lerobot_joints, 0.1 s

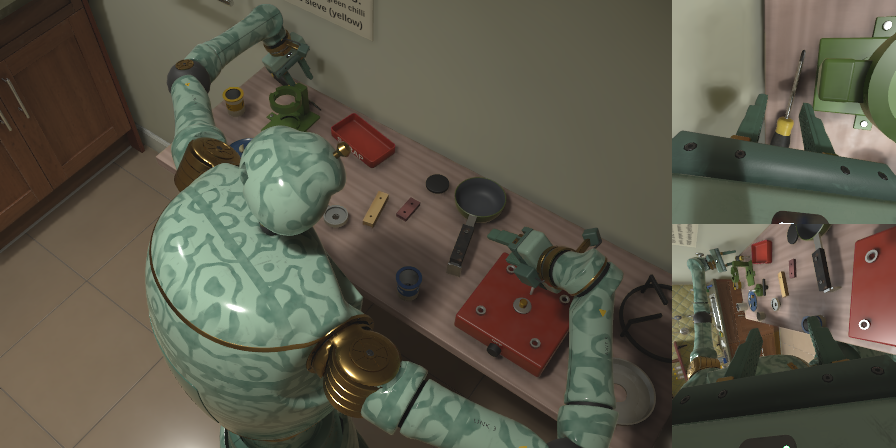R joints 82 65 -64 113 -74 74 2, 437 -160 263, 2 82 -57, 33 -55 -77, 56. L joints 62 74 -58 57 124 -84 96, 484 623 62, 30 -17 -94, -95 -12 -28, 40. Torso joints 327. Base. Camera -176 -598 1308, 31 51 -81, 83 -56 -4
{"right_j1.pos": 81.7, "right_j2.pos": 65.1, "right_j3.pos": -64.0, "right_j4.pos": 113.2, "right_j5.pos": -73.8, "right_j6.pos": 74.1, "right_j7.pos": 1.6, "right_grip.pos": 50, "left_j1.pos": 61.7, "left_j2.pos": 74.2, "left_j3.pos": -57.7, "left_j4.pos": 56.7, "left_j5.pos": 124.0, "left_j6.pos": -83.7, "left_j7.pos": 95.9, "left_grip.pos": 36, "t1.pos": 327.2, "forward.pos": 0.0, "left.pos": 0.0, "turn_left.pos": 0.0}

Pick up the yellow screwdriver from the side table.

{"right_j1.pos": 81.7, "right_j2.pos": 65.1, "right_j3.pos": -64.0, "right_j4.pos": 113.2, "right_j5.pos": -73.8, "right_j6.pos": 74.1, "right_j7.pos": 1.7, "right_grip.pos": 50, "left_j1.pos": 60.9, "left_j2.pos": 73.9, "left_j3.pos": -57.7, "left_j4.pos": 56.2, "left_j5.pos": 124.0, "left_j6.pos": -82.8, "left_j7.pos": 95.1, "left_grip.pos": 16, "t1.pos": 327.2, "forward.pos": 0.0, "left.pos": 0.0, "turn_left.pos": 0.0}
